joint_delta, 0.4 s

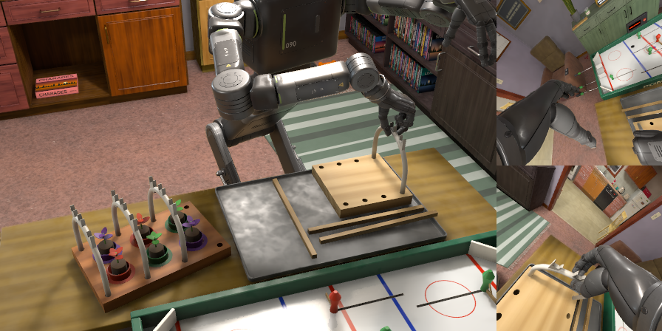R joints 83 28 -76 95 90 -60 -12, 478 18 178, 1 6 -100, 25 97 6, 11, tips 15 32 125, 24 58 125, 7 57 126, -10 40 66, -21 39 59. L joints 100 10 -48 66 47 -107 38, 599 82 426, 0 0 -100, -100 0 0, 96, tips 15 12 123, 21 -106 124, 4 -106 125, -13 -107 122, -28 -104 102. Torso joints 285. Base. Camera 1406 -931 979, -71 40 -58, 50 87 -2

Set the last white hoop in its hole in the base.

R510500507501508489504489t501516495i498492498m499497497r500500495l501502495 B500500500
